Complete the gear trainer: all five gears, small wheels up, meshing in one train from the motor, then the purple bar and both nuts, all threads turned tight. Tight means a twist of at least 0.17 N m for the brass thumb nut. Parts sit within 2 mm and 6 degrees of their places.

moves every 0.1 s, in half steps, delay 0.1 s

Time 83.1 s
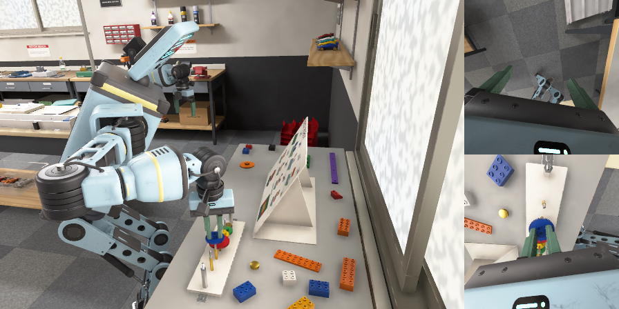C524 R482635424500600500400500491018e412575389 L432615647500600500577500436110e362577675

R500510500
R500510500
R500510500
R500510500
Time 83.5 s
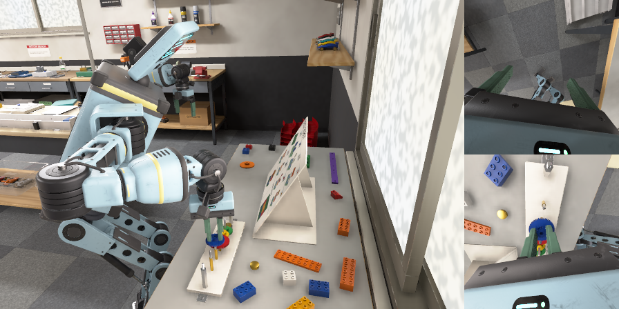C524 R481637424500600500400500491018e413575389 L432615647500600500577500436110e362577675

R500510500
R500510500
R500510500
R500510500
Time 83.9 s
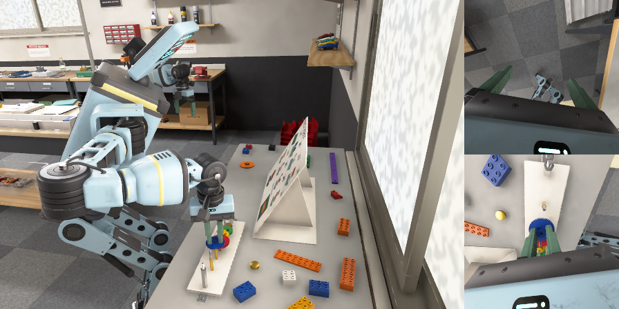C524 R481639424500600500400500491018e413575389 L432615647500600500577500436110e362577675

R500510500
R500510500
R500510500
R500510500
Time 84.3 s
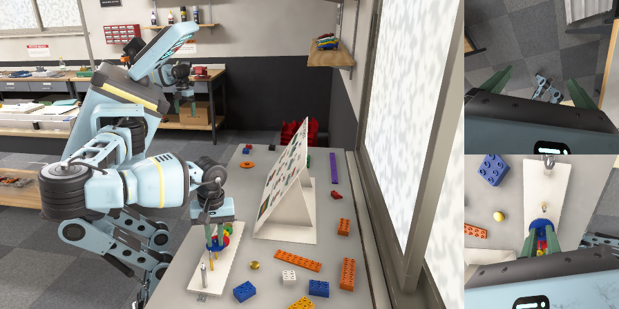C524 R481642424500600500400500491018e413575389 L432615647500600500577500436110e362577675

R500510500
R500510500
R500510500
hold
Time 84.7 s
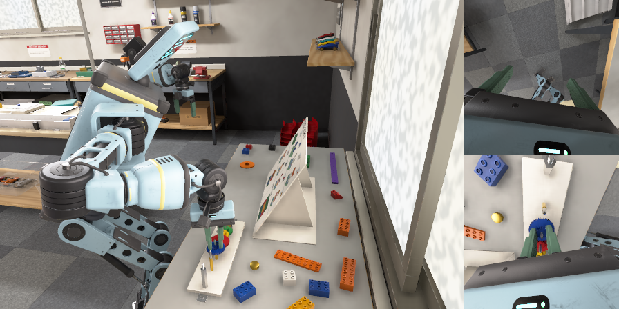C524 R481644424500600500400500491018e414574389 L432615647500600500577500436110e362577675

R500500500
hold
hold
hold
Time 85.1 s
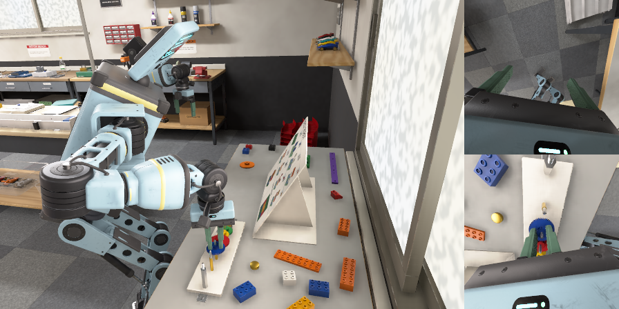C524 R481644424500600500400500491018e414574389 L432615647500600500577500436110e362577675

hold
hold
R502500499500500500510
R502500499500500500509
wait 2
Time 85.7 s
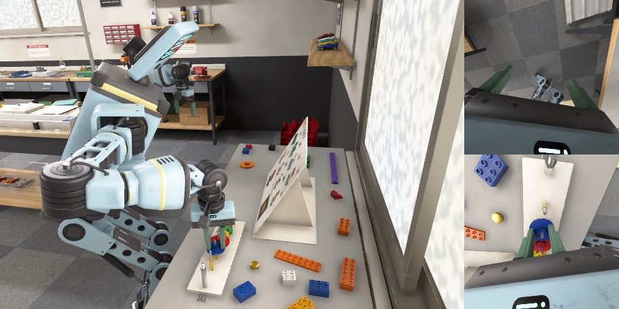C524 R482644423500600500400500491027e414574389 L432615647500600500577500436110e362577675

hold
R498480501
R499454503500500500506
R503438527
R509434558
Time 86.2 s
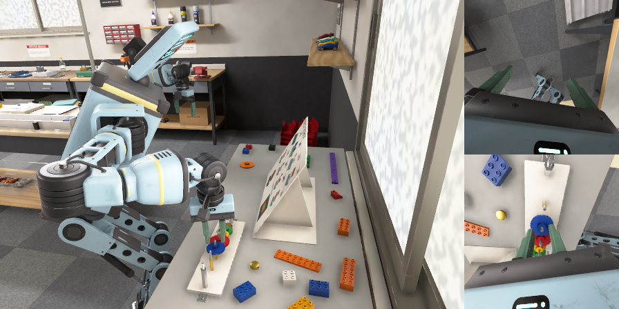C524 R482637424500600500400500491033e413574389 L432615647500600500577500436110e362577675

R516450587500496500500
R519472607500492500500
R520490618501490502500
R521498620501486502500
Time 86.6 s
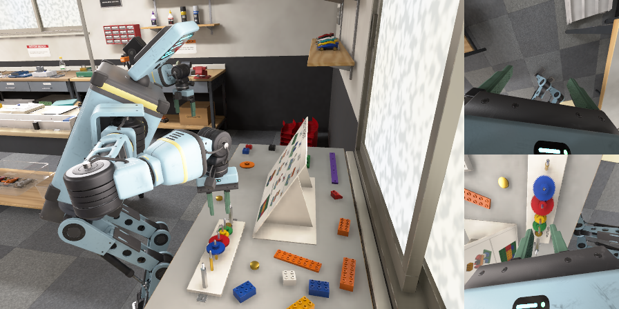C524 R485628445500600500401500487033e427575389 L432615647500600500577500436110e362577675

R520500618500484500500
R520500618500482500500
R520500618500480500500e627510568
R521500620500478500500e620502579
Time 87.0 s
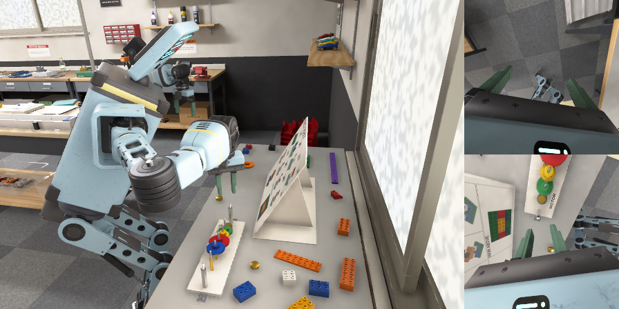C524 R489628471500600500403500474033e456578398 L432615647500600500577500436110e362577675

R521498620502478499500
R520500618503480501500
R521500617500480500500
R520500618500480500500
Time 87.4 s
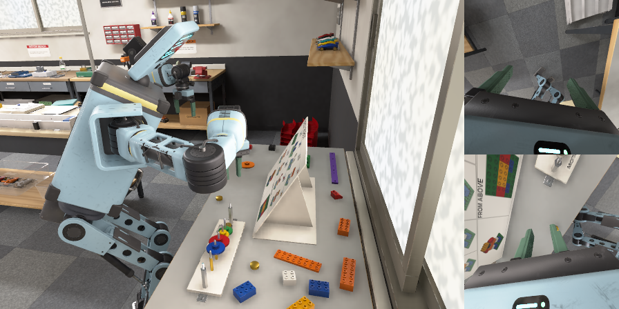C524 R494627497500600500409500459033e480580418 L432615647500600500577500436110e362577675

R518500620502480499500e563500612
R520500618502480499500e551496612
R522500619502478499500e542498616
R521500620502478499500e531498618
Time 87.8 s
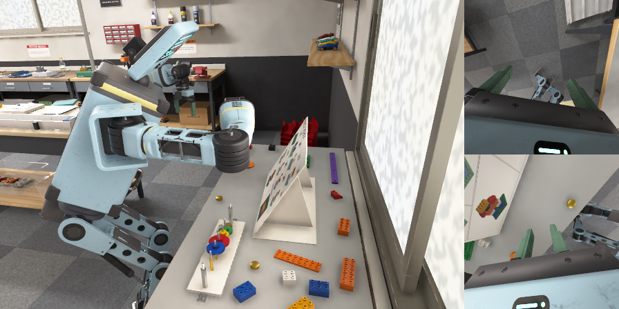C524 R498628523500600499416500445033e495580443 L432615647500600500577500436110e362577675

R520500618502480499500e521498617
R521500617502480499500e512498614
R521508617500482500500e502500618
R521514617502484499500e494502611
